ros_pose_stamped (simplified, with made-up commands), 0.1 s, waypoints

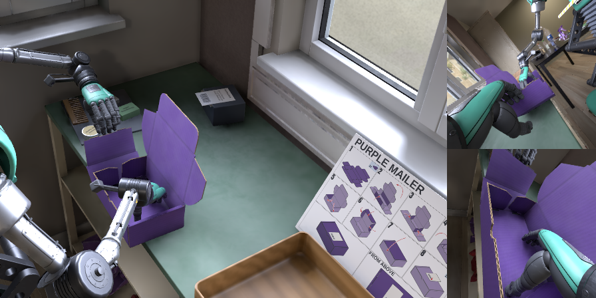R 453 -30 15, 2 2 -100, 67 74 3, 96, tips 15 -12 122, 21 106 124, 4 106 125, -13 107 122, -28 106 101. L 465 253 109, -2 -52 -85, 3 85 -52, 52, tips 15 -14 124, 21 -80 125, 4 -80 125, -12 -81 121, -27 -83 109. Base. Camera -31 -1057 1141, 45 64 -62, 83 -55 5
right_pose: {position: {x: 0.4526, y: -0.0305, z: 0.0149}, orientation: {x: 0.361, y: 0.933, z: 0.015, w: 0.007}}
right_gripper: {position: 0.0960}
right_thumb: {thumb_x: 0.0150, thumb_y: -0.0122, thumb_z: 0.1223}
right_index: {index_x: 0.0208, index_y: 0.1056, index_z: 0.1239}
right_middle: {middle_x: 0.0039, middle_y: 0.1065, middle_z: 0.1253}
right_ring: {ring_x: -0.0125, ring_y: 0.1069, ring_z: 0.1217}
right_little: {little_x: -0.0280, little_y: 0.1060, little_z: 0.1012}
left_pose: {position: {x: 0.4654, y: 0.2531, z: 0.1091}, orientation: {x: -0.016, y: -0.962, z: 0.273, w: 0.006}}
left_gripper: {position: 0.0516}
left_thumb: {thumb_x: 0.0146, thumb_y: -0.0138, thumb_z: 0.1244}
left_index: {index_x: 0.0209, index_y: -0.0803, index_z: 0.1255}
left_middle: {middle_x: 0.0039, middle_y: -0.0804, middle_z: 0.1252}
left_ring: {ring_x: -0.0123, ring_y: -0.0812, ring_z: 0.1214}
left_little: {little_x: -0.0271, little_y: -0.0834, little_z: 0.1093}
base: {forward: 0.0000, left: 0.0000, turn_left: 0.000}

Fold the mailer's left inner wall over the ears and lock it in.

right_pose: {position: {x: 0.4498, y: -0.0339, z: 0.0014}, orientation: {x: 0.361, y: 0.933, z: 0.000, w: -0.001}}
right_gripper: {position: 0.0892}
right_thumb: {thumb_x: 0.0164, thumb_y: -0.0082, thumb_z: 0.1232}
right_index: {index_x: 0.0207, index_y: 0.1048, index_z: 0.1243}
right_middle: {middle_x: 0.0053, middle_y: 0.0926, middle_z: 0.1282}
right_ring: {ring_x: -0.0124, ring_y: 0.1063, ring_z: 0.1216}
right_little: {little_x: -0.0326, little_y: 0.1117, little_z: 0.0963}
left_pose: {position: {x: 0.4719, y: 0.2467, z: 0.0778}, orientation: {x: -0.016, y: -0.965, z: 0.262, w: 0.005}}
left_gripper: {position: 0.0518}
left_thumb: {thumb_x: 0.0147, thumb_y: -0.0133, thumb_z: 0.1245}
left_index: {index_x: 0.0209, index_y: -0.0806, index_z: 0.1255}
left_middle: {middle_x: 0.0040, middle_y: -0.0806, middle_z: 0.1252}
left_ring: {ring_x: -0.0124, ring_y: -0.0810, ring_z: 0.1214}
left_little: {little_x: -0.0272, little_y: -0.0838, little_z: 0.1094}
base: {forward: 0.0001, left: 0.0001, turn_left: 0.001}
